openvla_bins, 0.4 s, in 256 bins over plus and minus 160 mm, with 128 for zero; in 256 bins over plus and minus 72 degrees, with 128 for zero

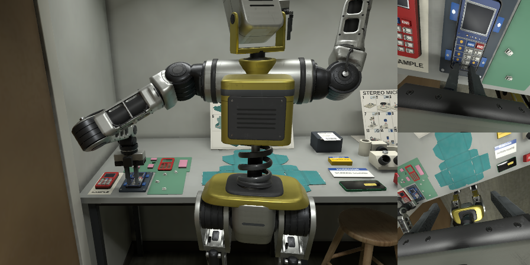R 258 -341 1131, 3 95 31, 98 3 -17, 110. L -257 191 1240, 5 96 27, 100 -4 -5, 20. Base. Camera 589, -3 -95 -31

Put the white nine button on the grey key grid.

128 128 128 128 128 128 255 133 113 128 128 130 129 46 128 128 128
